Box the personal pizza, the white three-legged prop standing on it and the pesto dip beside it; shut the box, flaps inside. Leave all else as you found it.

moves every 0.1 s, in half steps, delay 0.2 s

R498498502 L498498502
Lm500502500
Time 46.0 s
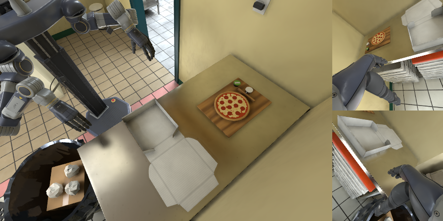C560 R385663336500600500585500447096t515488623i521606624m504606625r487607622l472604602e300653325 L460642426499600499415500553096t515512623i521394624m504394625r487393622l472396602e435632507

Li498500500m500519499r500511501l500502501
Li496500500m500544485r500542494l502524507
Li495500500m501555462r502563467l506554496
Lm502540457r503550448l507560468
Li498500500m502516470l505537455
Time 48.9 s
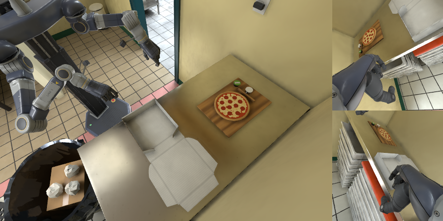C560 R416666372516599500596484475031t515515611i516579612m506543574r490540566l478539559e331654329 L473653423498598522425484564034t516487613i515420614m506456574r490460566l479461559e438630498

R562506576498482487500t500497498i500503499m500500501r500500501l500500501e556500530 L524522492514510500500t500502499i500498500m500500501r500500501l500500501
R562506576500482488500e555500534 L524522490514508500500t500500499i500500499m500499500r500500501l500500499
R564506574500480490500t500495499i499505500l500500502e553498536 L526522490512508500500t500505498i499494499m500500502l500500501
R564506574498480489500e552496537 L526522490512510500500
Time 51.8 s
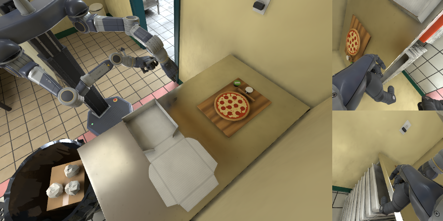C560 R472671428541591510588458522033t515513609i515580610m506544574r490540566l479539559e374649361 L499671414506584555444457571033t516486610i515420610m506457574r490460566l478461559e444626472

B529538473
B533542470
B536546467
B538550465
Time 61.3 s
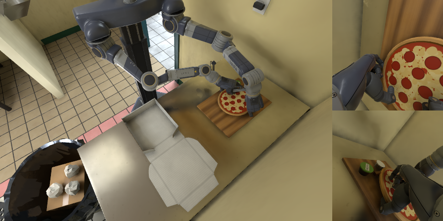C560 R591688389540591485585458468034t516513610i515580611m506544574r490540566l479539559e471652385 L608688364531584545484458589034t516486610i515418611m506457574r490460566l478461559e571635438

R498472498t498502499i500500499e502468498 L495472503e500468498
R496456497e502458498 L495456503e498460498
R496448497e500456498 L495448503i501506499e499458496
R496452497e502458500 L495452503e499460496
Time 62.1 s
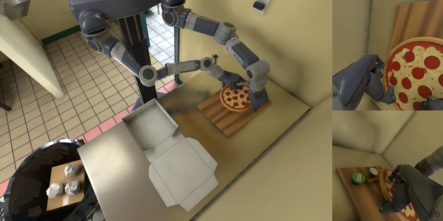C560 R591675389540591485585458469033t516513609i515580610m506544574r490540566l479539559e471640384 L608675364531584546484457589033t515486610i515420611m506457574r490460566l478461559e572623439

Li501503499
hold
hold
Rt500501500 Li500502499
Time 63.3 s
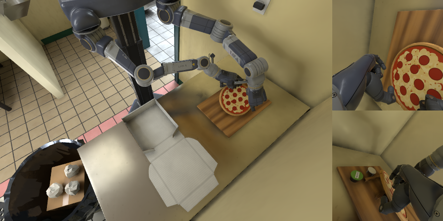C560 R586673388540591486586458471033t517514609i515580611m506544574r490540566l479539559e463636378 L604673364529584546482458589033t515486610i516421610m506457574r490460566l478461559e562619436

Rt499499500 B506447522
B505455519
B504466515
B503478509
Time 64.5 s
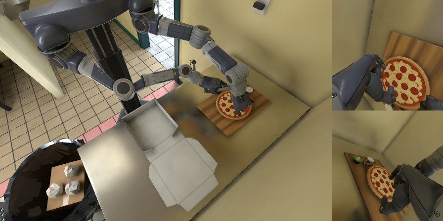C560 R563673380541591491589458481034t515513609i515580611m506544574r490540566l479539559e444636359 L583672358524584549472458586033t515486610i516420610m506457574r490460566l478461559e537619427

hold
hold
R466498472500498500500 L464498471502508490500
R437498444500494500500 L433498442505518481500
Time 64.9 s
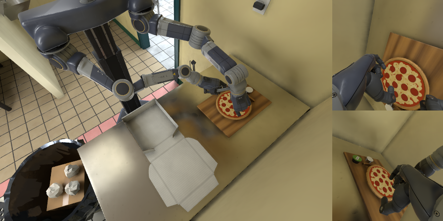C560 R562673379541591491589458481034t515513609i515580611m506544574r490540566l479539559e444636359 L583672357524584549472457586033t515486610i516420610m506457574r490460566l478461559e536619427

R425498430500492500500 L421498427506522477500
R424498432500492500500e431518429 L423498430504522476500e482496454
R428498437500494500500e430512435 L428498437504520476500e478492452
R435498444500494500500e432510446 L435498444504518478500
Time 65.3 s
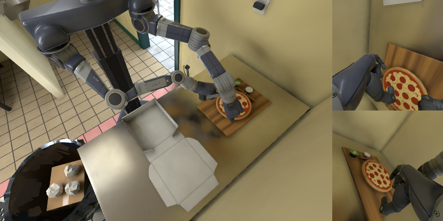C560 R552672370542591492589458484034t515513609i515580611m506544574r490540566l479539559e434641347 L573672347539579548477458588033t515486610i516420610m506457574r490460566l478461559e534620421

R459500467 L457498464502512488500
R484500489
hold
L501500504500500500500
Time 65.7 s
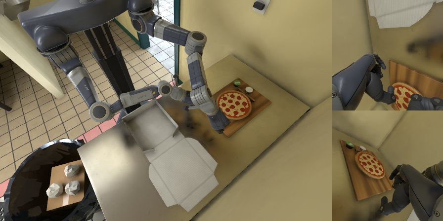C560 R540672358543590494589457487034t515513609i515580611m506544574r490540566l479539559e421644336 L560672334556570544482458589033t515486610i516420610m506457574r490460566l478461559e530619412

hold
B500507498
B499519494
R501498504 B498532490
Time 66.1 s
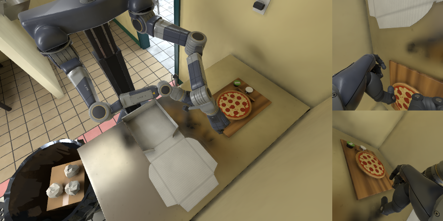C560 R540672358542591494590457487034t515513609i515580611m506544574r490540566l479539559e421644336 L561672335556570544482458589033t515486610i516420610m506457574r490460566l478461559e530619412

B498542487
B498550485
B498555483
B498556482
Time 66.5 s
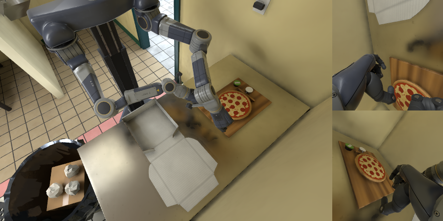C560 R544672361542590493589457485034t515513609i515580611m506544574r490540566l479539559e428643343 L565672337557570543484458589033t515486610i516420610m506457574r490460566l478461559e539619417

B498553483
B498547485
B499539488
B499528491
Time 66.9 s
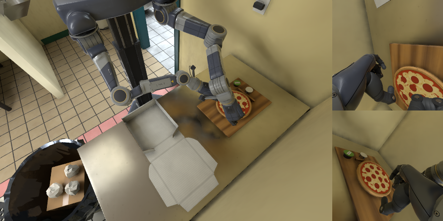C560 R563672370541591490588458480034t515513609i515580611m506544574r490540566l479539559e442643358 L582672345559570539490458590033t515486610i516420610m506457574r490460566l478461559e557619425

B499516495
hold
hold
hold
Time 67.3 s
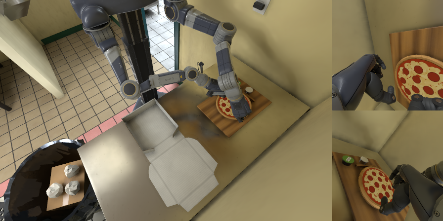C560 R571672374541591489588458478034t515513609i515580611m506544574r490540566l479539559e450643365 L590672349560570538492458590033t515486610i516420610m506457574r490460566l478461559e567619429

hold
hold
hold
hold
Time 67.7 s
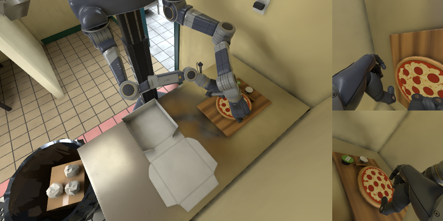C560 R570672373541590489588457477034t515513609i515580611m506544574r490540566l479539559e450643365 L588672348561570538492458590033t515486610i516420610m506457574r490460566l478461559e567619429

hold
hold
R496520499 L496520501
R496542499 L496542501
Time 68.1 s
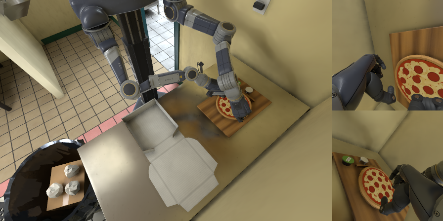C560 R571672374541591489588458478034t515513609i515580611m506544574r490540566l479539559e450643365 L589672349560570538492458590033t515486610i516420610m506457574r490460566l478461559e567619429

R496550501 L496548499
R496546501 L496544499
R496540501 L496538501
R496534501 L496534501
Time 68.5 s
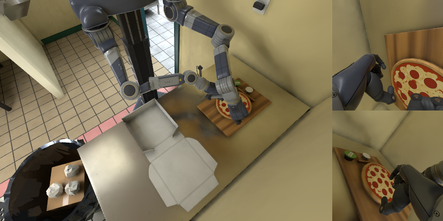C560 R571680374541591489588458477034t515513609i515580611m506544574r490540566l479539559e449647367 L589679348560570538492458590033t515486610i516420610m506457574r490460566l478461559e566622429

R498526502 L498526502
R498520502 L498520502
R498510500 L498510502
L498502502
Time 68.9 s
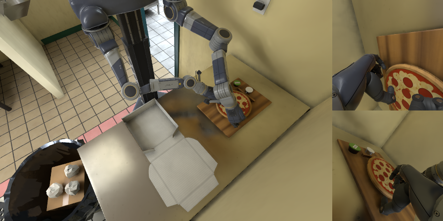C560 R570688374541591489588458478034t515513609i515580611m506544574r490540566l479539559e449651370 L589688348560570538492458590033t515486610i516420610m506457574r490460566l478461559e565627428

Li500499500
Rt501499501
L500500502
R503500496 L499494506
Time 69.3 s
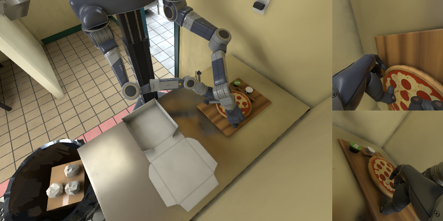C560 R570688374541591489588458477033t515514609i515580611m506544574r490540566l479539559e449651370 L588689348560570538492458591033t515486610i515420610m506457574r490460566l478461559e564627428

R511496496 L502490513
R522496504500500498500e522484502 L513490518e514492513
R528496515 L523494522e515492517
R529496519 L524496524
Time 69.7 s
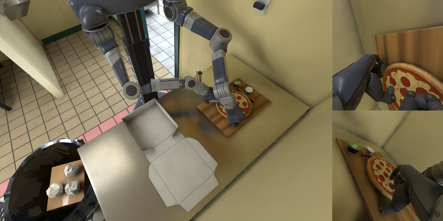C560 R571688373541591489588458477034t516513609i515580611m506544574r490540566l479539559e450650370 L589688349560570538492458590033t516486610i515420610m506457574r490460566l478461559e565627429

R525496519 L523498522i500501500
R506498513t499500500 L513498508i500502500
R490498510t499501500 L505498495
R491498517 L512496492
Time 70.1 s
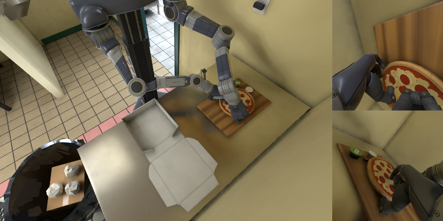C560 R578688377541591490588458477034t516513610i515580611m506544574r490540566l479539559e456648372 L595687354560570538492458591034t516486610i515418610m506457574r490460566l478461559e569626434

R503498527500502500500 L529496497
R516498539500504500500 L544498506500498500500
R523498545500506500500 L551498513500496500500
R527500541 L547498520
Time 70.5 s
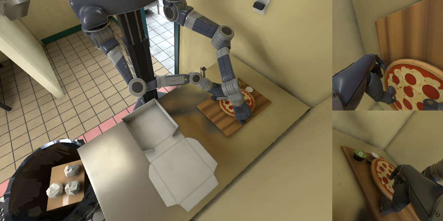C560 R578688381541591489587458476033t515513610i515580611m506544574r490540566l479539559e457649374 L600687353560570538492458590033t516486610i515420610m506457574r490460566l478461559e568626433

R531500532500504500500 L540500527500498500500
R532498526498506500500 L535502530
R528498525 L532502528500498500500e511496518
R515498517500502498500 L519500518
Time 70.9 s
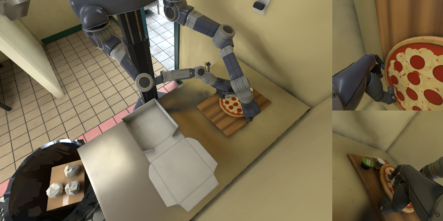C560 R585688390540591488587458473033t515513610i515580611m506544574r490540566l479539559e464649381 L610688358559570540490458590033t516486610i515420610m506457574r490460566l478461559e570626436

hold
hold
hold
hold
